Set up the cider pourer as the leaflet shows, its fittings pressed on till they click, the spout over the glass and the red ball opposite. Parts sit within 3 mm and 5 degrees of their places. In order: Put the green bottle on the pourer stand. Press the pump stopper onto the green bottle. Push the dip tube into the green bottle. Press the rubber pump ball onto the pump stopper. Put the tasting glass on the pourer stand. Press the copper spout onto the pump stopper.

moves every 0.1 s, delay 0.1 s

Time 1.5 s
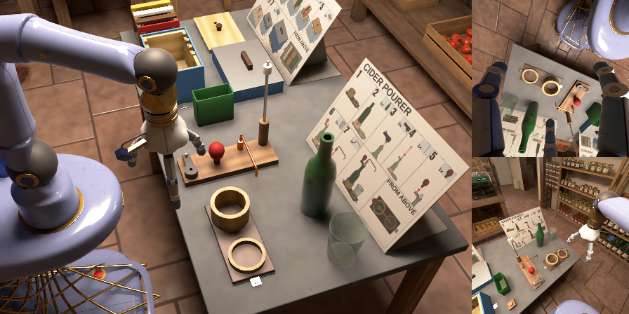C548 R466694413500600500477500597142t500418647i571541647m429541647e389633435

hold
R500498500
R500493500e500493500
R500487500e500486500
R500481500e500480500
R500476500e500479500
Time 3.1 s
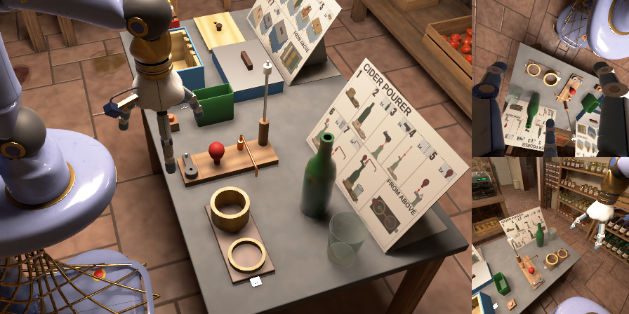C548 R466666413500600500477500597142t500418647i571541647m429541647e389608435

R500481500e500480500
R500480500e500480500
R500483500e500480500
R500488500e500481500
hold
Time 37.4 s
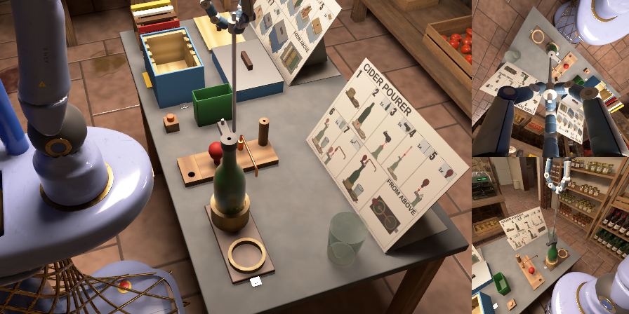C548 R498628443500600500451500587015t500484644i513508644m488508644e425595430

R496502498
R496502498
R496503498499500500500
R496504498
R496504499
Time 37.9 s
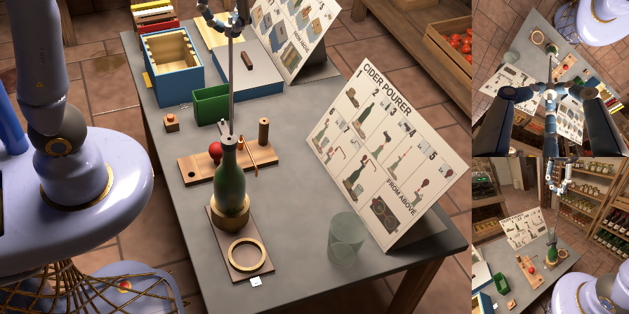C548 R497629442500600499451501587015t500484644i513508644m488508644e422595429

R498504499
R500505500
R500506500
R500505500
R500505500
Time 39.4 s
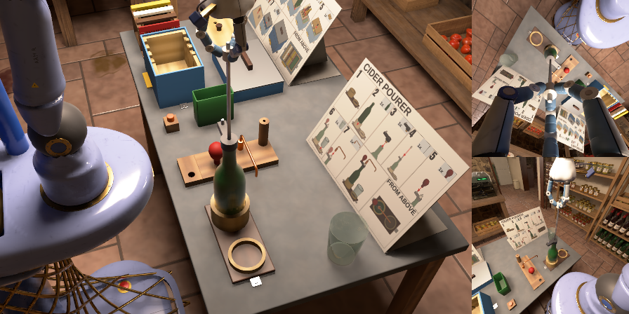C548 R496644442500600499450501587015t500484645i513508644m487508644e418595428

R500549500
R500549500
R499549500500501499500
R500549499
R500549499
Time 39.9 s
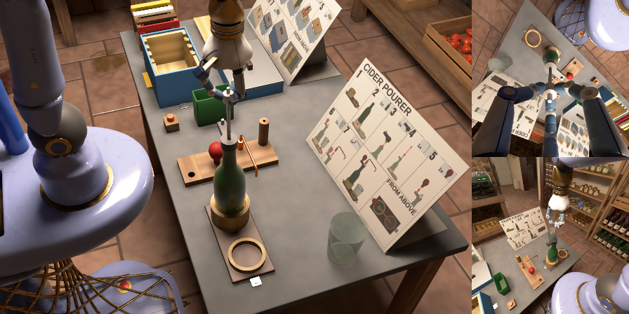C548 R496671441500600499451501587015t500484645i513508644m487508644e417595428

R500546499
R499542500i473485479
R499532500
R500521500
R500513499
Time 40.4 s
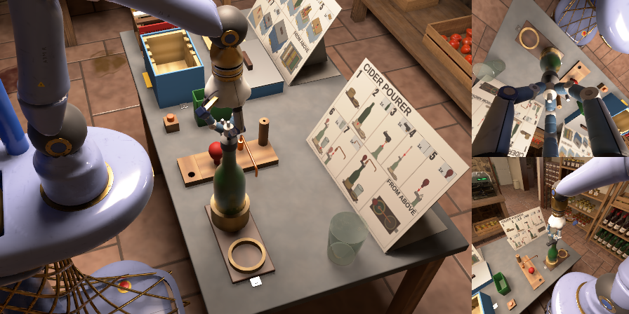C548 R496693441500600499451501587015t500484645i513508644m487508644e423595430

R499510499
R500508500
R500507500
hold
R500506499
Rt500521487i474484480m527484479
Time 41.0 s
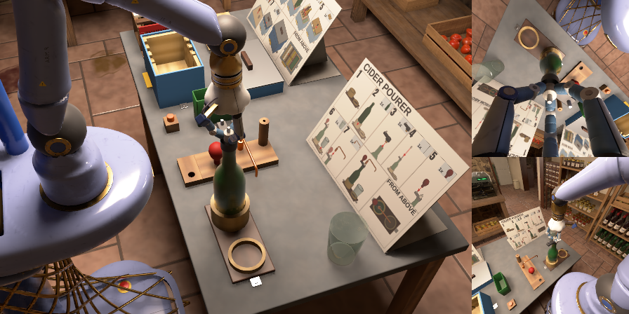C548 R496697441501600499451501587015t500484644i512508643m487508644e425595430

hold
hold
R500501499
R500497499
R500497499
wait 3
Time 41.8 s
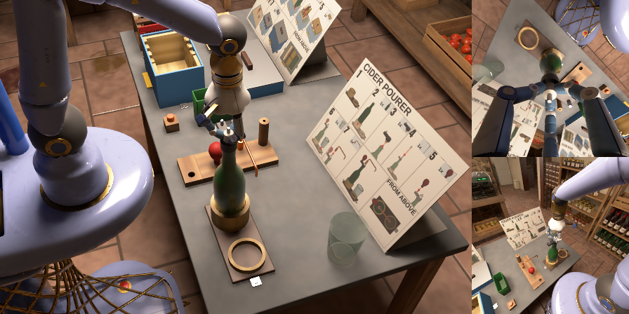C548 R496696441501600499451501587015t500483644i513508644m487507644e425596430

hold
Rt500512494i486492491m515491491
R500499500t500501500i499500500m501500500
Rt500499500i501500500m499500500
Rt500499500i501501500m499501500
Rt500498499i501500499m499500499
Rt500498499i502501499m499501499
Rt500497500i502501500m498501500
R500499500t500498500
R500491500t500494502i507504502m492504501
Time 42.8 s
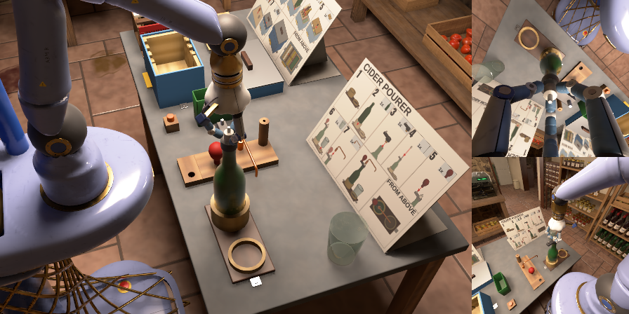C548 R496696441501600499451501587024t500479644i516510644m483510645e425596430

R500481501t500496502i506503502m492504501
R501474504t500490502i511506502m488506501
R504473510t500486501i513507501m488507501
R509486524500500501500i512506501m490506501
R512501538t500492500i508504500
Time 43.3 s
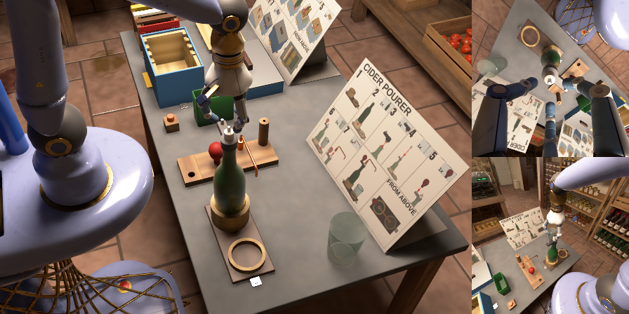C548 R497685444501600499451501587052t500466647i529517646m470517646e422595429

R508517546i504502500
R502527546
R495534541
R490538537
R487542533
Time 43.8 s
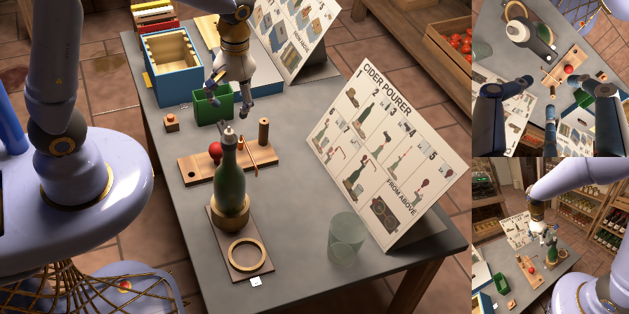C548 R499697467500600498451501587063t500461647i534520646m466520647e433598436

R484544530501501500500e515508520
R483546525e515509521
R482547521e516510521
R483549516
R485550512
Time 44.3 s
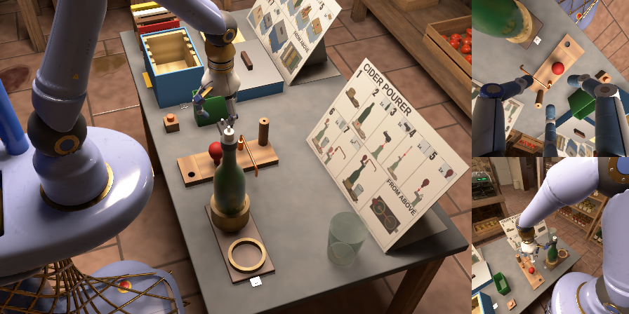C548 R490722481500600499452501588063t500461647i534520646m466520647e442602447

R488549508
R492544505
R495532502
R498519500
R499508499
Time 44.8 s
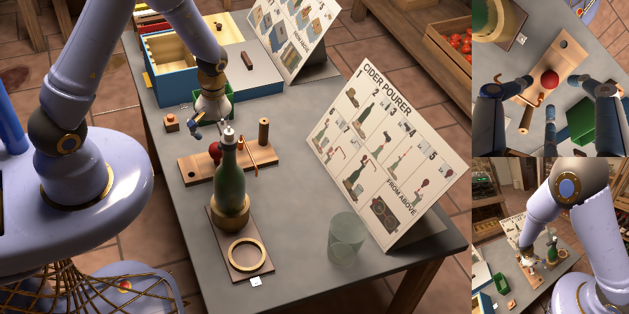C548 R486743485499600499451500587063t500461647i534520646m466520647e453612458

hold
R500500500
hold
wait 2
R501503501t500501500i499500500m501499500
R503508502t500508499i490494498m510494498
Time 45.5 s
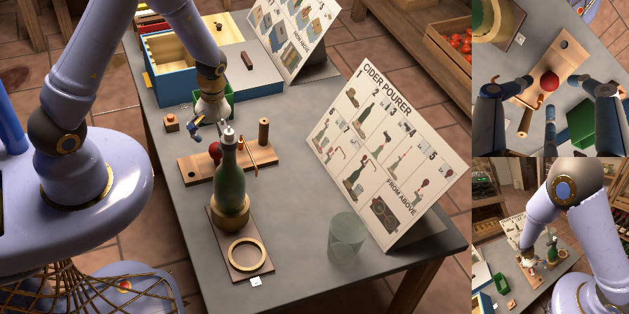C548 R486745485500600500452500587063t500461647i534520646m466520647e454613459

R504515503t500502500i498499500m502499500
R503521502t500507498i492496498m508495498
R501522501t500499500i502501501m498501501
R501519500t500502501i499499501m501499501
R500513500t500502501i498499501m503499501
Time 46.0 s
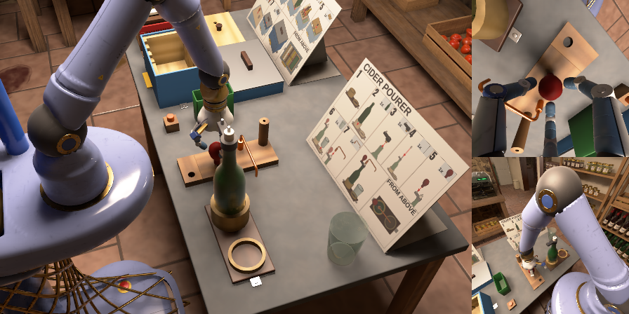C548 R487754486499600499452500587050t500466646i529517646m472516646e459619463

R500508499t500504500m504498500
R500504499t500505500i496498500m505497500
Rt500505500i496498500m504497500
Rt500504500i496498500m504497500
Rt500501500i499499500m502499500
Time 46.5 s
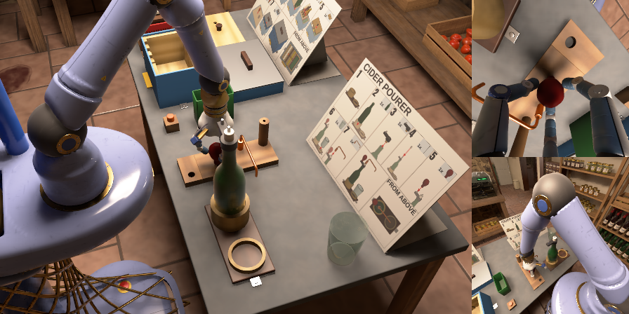C548 R487757486500600500452500587042t500471647i525515647m475514647e462621465

Rt500511496i486492494m515492493
Rt500521491i474485486m527485485
Rt500528486i466480478m534480477
Ri467481479m532481479
hold
Ri468482480
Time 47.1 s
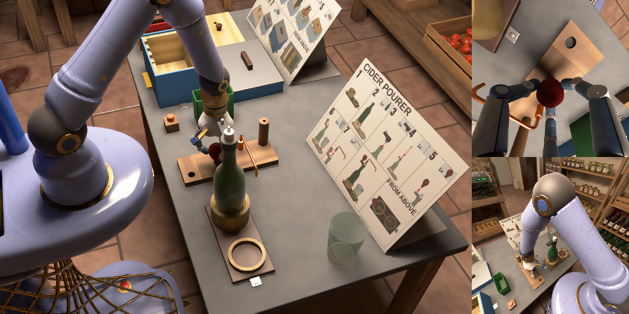C548 R487758486500600500452500587037t500473646i524514646m478513646e462621465

R499498501
R499492501
R500484500
R500475500
R500468500
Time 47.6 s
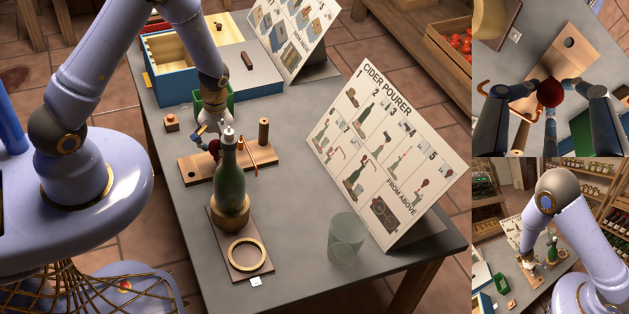C548 R487753486500600500452500587037t500473646i524514646m478513646e460619464

R501458499
R501451497e472474478
R501447494e469475476
R501447492e470477475
R502447490500500501500e471480475
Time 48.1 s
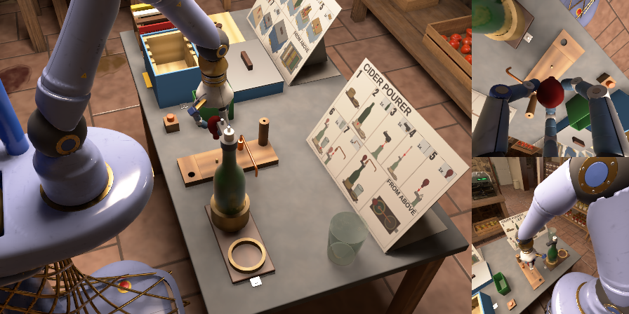C548 R487729484501600500451500587037t500473646i524514646m478513646e447606453

R503448487
R504448484
R505449481
R505451478
R505453475
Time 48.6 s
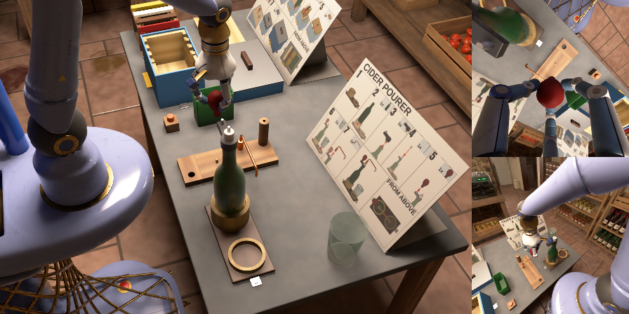C548 R489701476500600500452500588037t500473646i524514646m478513646e432598440

R506455471
R507458467500499500500
R508464466
R507472467t500526487i469480480m531481480
R506484474
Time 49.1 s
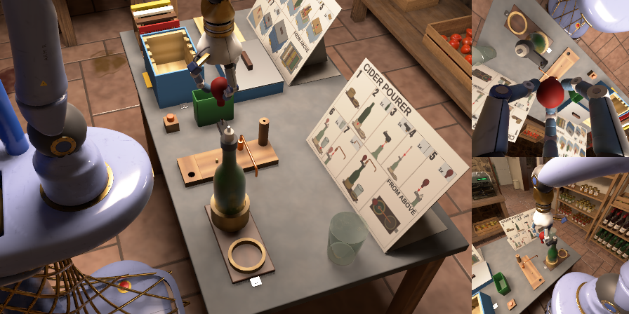C548 R492679460501600501451500587037t500473646i523514646m478513646e420595431

R504494483
R502499493
hold
R500500500
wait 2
R500501500499500500500
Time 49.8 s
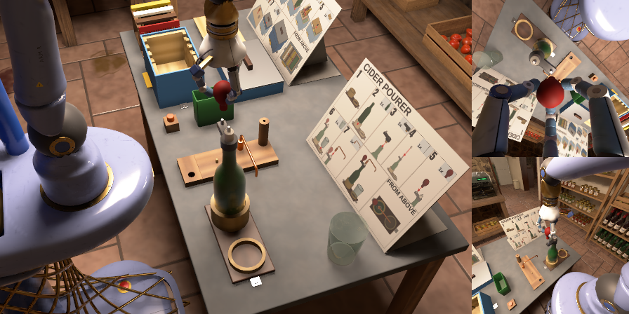C548 R493677453500600500451500587037t500473646i524514646m478513646e419595429

R499503500498500500500
R499505500497500500500
R499506500497500500500
R499506500497500500500
R499506500497500499500m530480480
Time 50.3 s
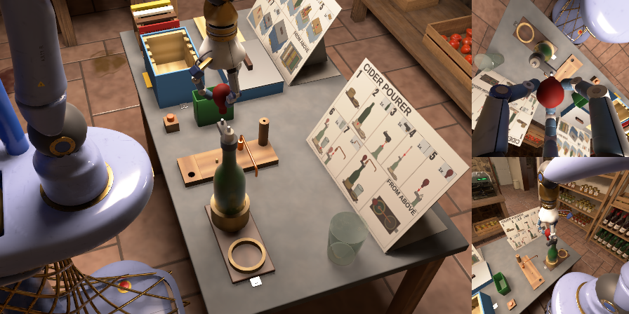C548 R493679453500600496451504587037t500473646i524514646m478513646e419595430

R499505500497500499500
R499505499497500500500
R499506500498500500500
R499506500
R500505500
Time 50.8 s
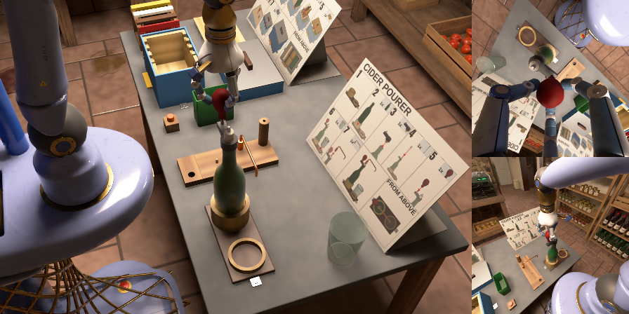C548 R492682453501600491451508587037t500473646i524514646m478513646e420595431

R500505500
R500506500
R500506500
R500505499
R500505499
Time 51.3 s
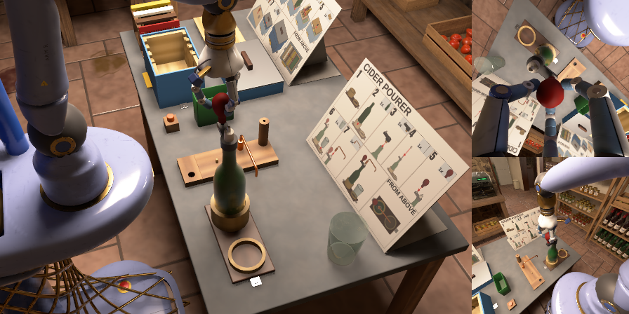C548 R492685453501600491451508587037t500473646i524514646m478513646e421595431

R500505500
R500506500
R500506500
R500506500
R500507499
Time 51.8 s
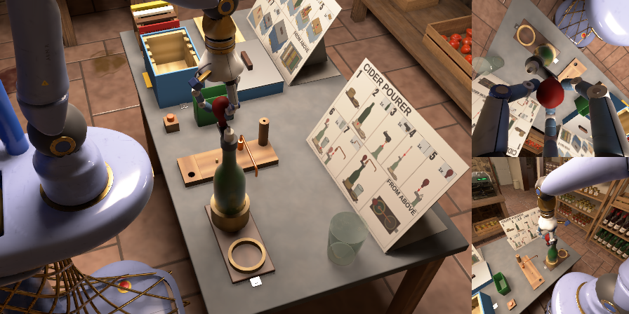C548 R493688453501600492451508587037t500473646i524514645m478513646e422595431

R500499500
R500499500i469482481m531482480
hold
hold
hold
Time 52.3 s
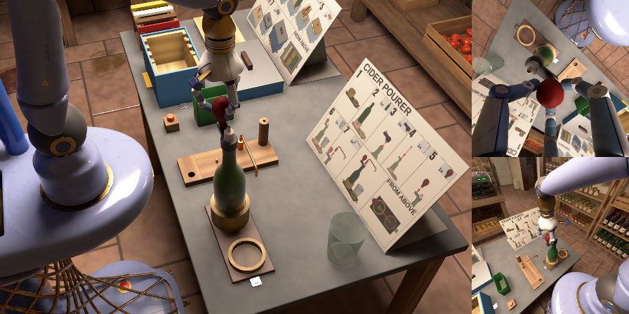C548 R493688453501600491451508587037t500473646i523514645m478513646e422595431

hold
R500499499
R500498499
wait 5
R500500500t500514495i483490492m517490492
Rt500501500i499500500m501500500
Rt500499500i501500500m499500500
Rt500498500i501500500m499500500
Rt500498500i501500500m499500500
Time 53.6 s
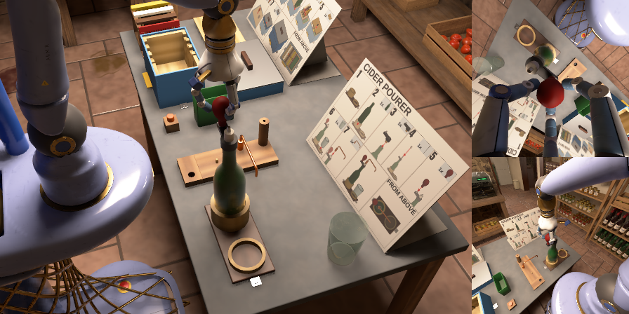C548 R493687453501600491451508587042t500471646i525515646m476515646e422595431

Rt500498500i501501500m499501500
Rt500493500i506503500m493504500
Rt500494500i507504500m491504500
Ri505502500m493503500
R500499500t500498500m497501500
R500491500t500493500i505503500m495503500
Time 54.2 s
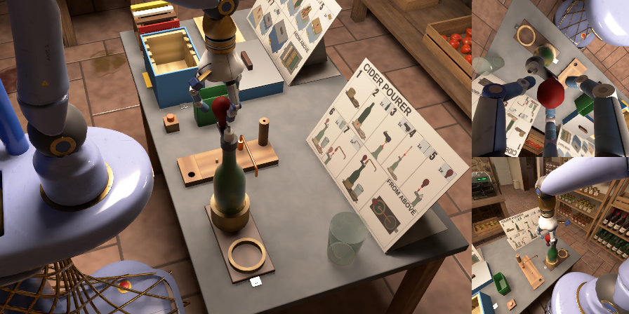C548 R493688453501600491451508587057t500464646i532519646m468518646e422595431

R500481500t500491500i507504500m493504500
R501474498
R504475494t500498500i502501500m498501500
R515487483t500495500i505503500m496503500
R525502473t500490500i509505500m491505500
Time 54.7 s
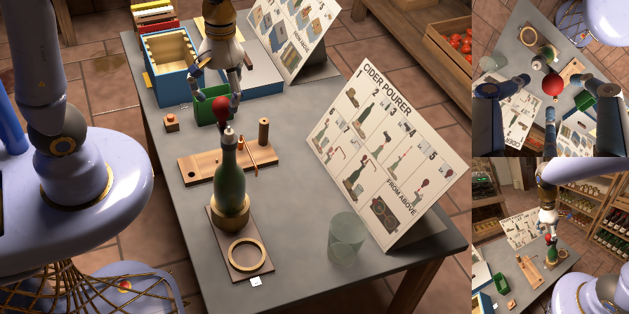C548 R493678452501600492451508587072t500456646i538522646m462522646e419595430

R533515467501500500500t500485500i514508500m487508500
R536522466501500500500t500484500i514508500m485508500
R537527468501500500500i510506500m490506500
R538529471501500499500
R539531473501501499500
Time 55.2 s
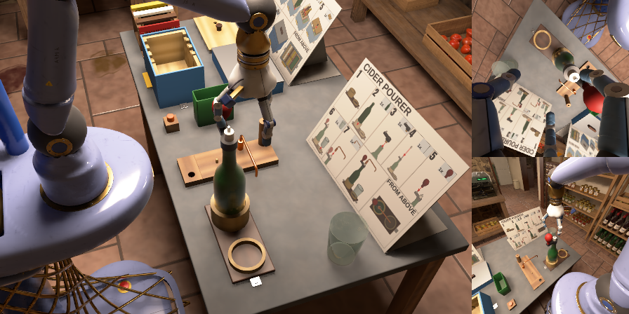C548 R510685436500600493451506587108t500438646i553531647m447531647e434597432

R539532475
R540533478501500499500
R540534480
R541535482501500499500
R541536484501500499500
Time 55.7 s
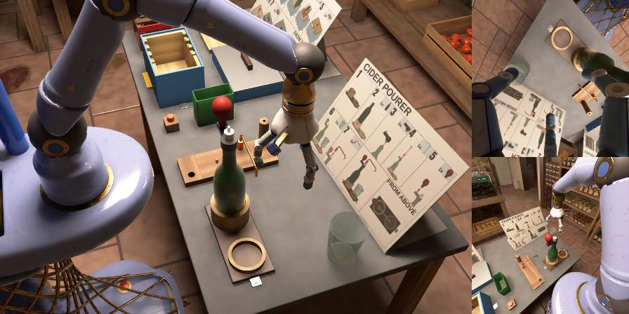C548 R531702424499600496451503587111t500436646i555532646m445532647e457608432

R541536486501500498500
R540537488501500498500
R540538491502500499500
R540539493
R535538496
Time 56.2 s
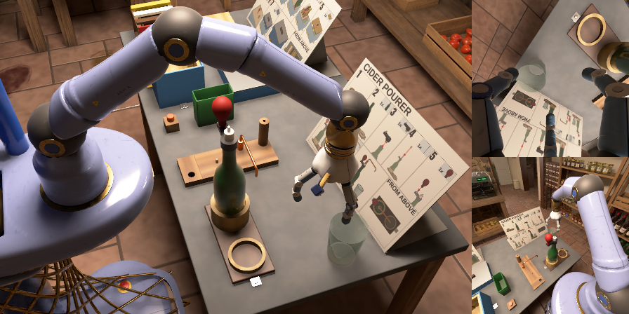C548 R552721416498600498451501587111t500436646i555532646m445532647e479628428

R529536498501500498500
R519528500
R510518500
R504508501
hold
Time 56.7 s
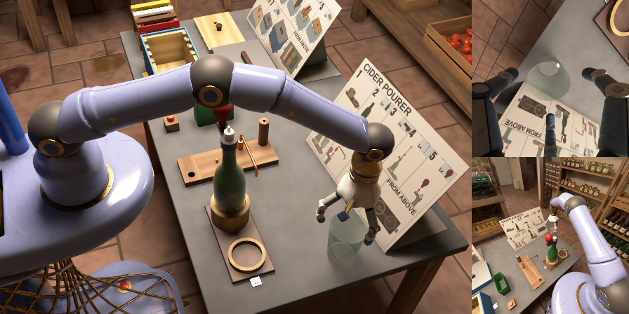C548 R565738415499600499451500587111t500436646i555532646m445532647e490647425

R500501500
hold
hold
hold
R500505500t500503500i499500500
R500512499t500507501i493496501m507496501
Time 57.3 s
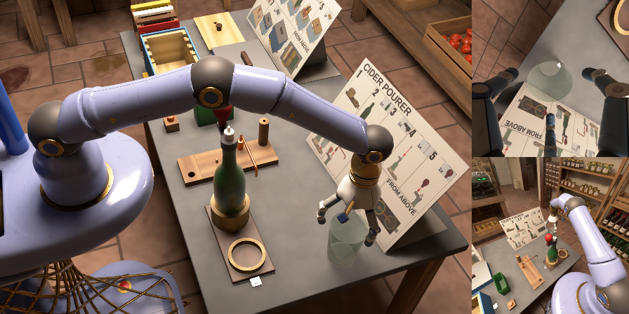C548 R565738415500600499451500587111t500436646i555532646m445532647e490647425

R500519499t500504500i498499500m502499500
R500523499i498498500m502498500
R500519500t500506500i492495500m508495500
R500512500t500501500i496498500m503498500
R500505500t500502500i496498500m504498500
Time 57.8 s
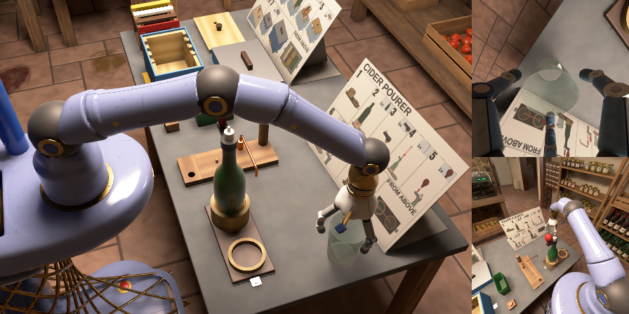C548 R566748415500600499451500587101t500442647i551529647m449529647e492652424

Rt500501500i496498500m504498500
Rt500503500
Rt500503500i496498500
Rt500504500i496498500m504498500
Rt500504500i496498500
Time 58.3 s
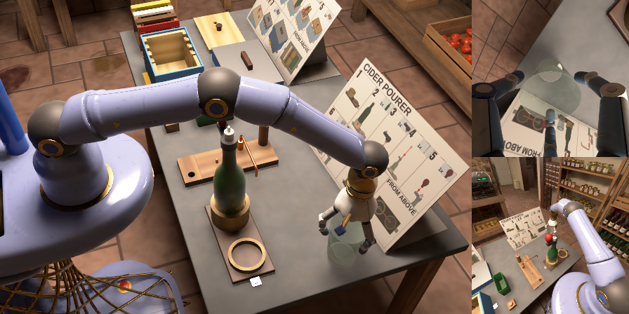C548 R566749415500600499451500587088t500446647i544525647m455526647e493653424

Rt500504500i496497500m499500500
Rt500505500i501500500
Rt500505500
Rt500505500
Ri492496499m507497499
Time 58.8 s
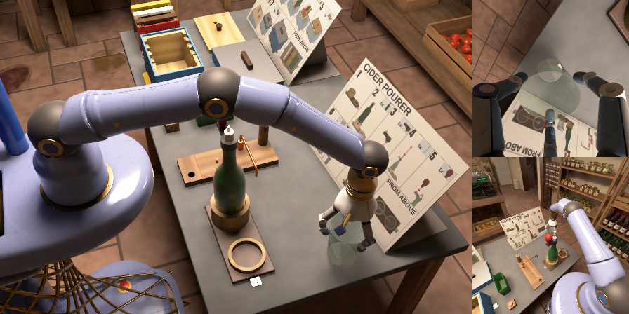C548 R566749415500600499451501587084t500451647i543525647m455526647e493653424

Rt500510498i483491497m516491497
R499499500t500517497i476486494m524486495e500499503
R498491500e499494504
R495481500m522488496
R481474498t500517497
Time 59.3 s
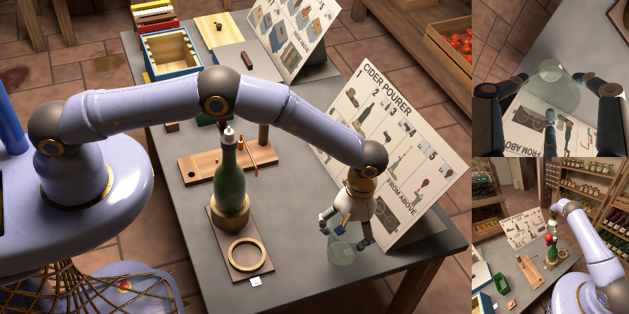C548 R565748415500600499451500587080t500453647i541523646m457524646e492652425

R465473497
R453477496i479488495
R447484495
R445490495501499501500
R445494495
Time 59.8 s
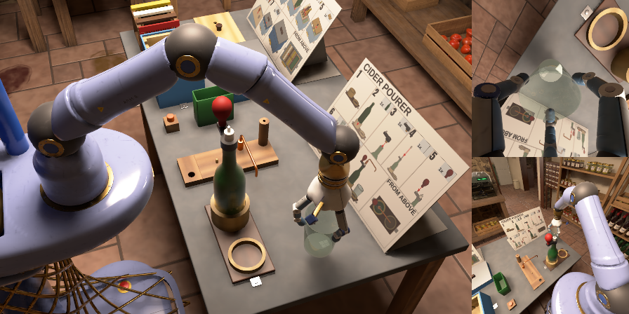C548 R547737413501600500451501587080t500453647i541523646m457525646e480629425

R444497495
R445499495e473474501
R449501495m521487496
R455503496
R467505497500499502500
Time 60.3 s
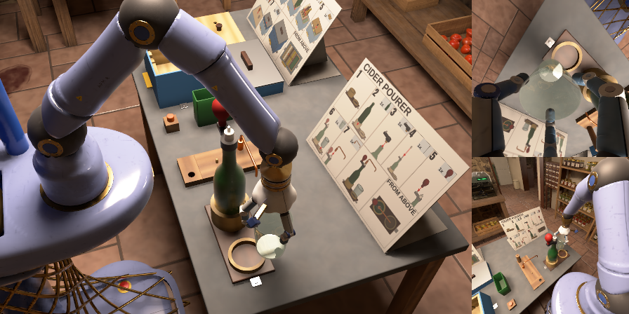C548 R518736411501600501450500587080t500453647i541523646m457525646e465613424

R480505498
R492503500
R498501500
hold
hold
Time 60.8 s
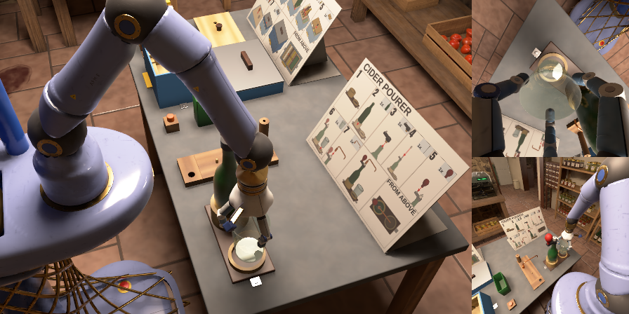C548 R508738410500600501449499586080t500453647i541523646m457524646e462611423

hold
R499501501
R498502501
R497504501
R497504502499500500500
R497504502
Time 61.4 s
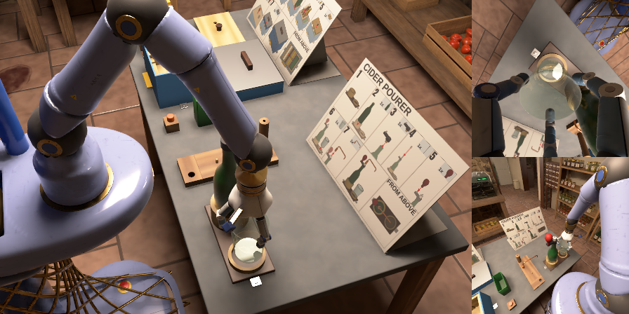C548 R507739410499600501449499586080t500453647i541523646m457524646e462611423

R497504501
R498505500
R500505500
R500505500
R500505500
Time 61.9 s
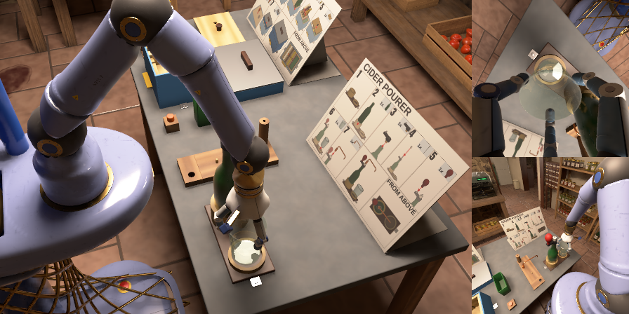C548 R506742411499600500449500586080t500453647i541523646m457524646e464612423

R500505500i479487495m520486496
R500505500
R500505500
R500504500
R500503500
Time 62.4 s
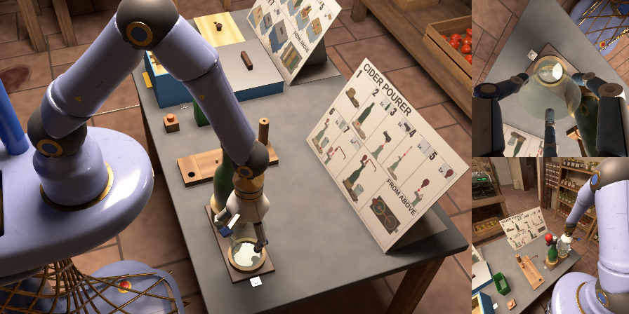C548 R506745411499600500449500586080t500453647i541523646m456524646e466614423

R500503500
R500503500
R500502500
R500502500
R499502500i480486495m521487496
